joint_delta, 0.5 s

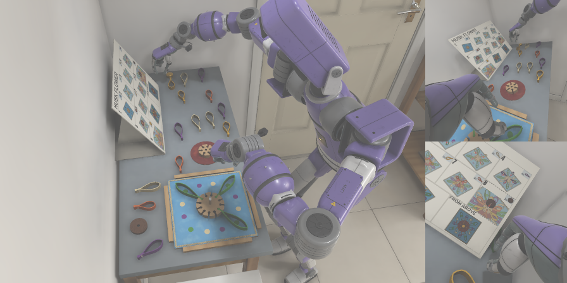R joints 123 100 -116 61 -41 35 128, 364 -715 72, 16 1 -99, 96 -24 16, 11, tips 15 28 125, 15 65 125, 6 43 75, -10 40 66. L joints 113 34 -87 126 77 -55 39, 356 -66 151, -24 -12 -96, -49 87 2, 20, tips 15 -22 124, 15 -71 125, 7 -43 74, -10 -40 66. Torso joints 392. Base. Camera 742 635 1106, -29 -61 -74, -90 43 -1

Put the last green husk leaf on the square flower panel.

R432390466411541372642499t500500500i501501500m500500500r500500501 L500500500500500500500499t500500500i500500500m500500500r500500500 B500500500
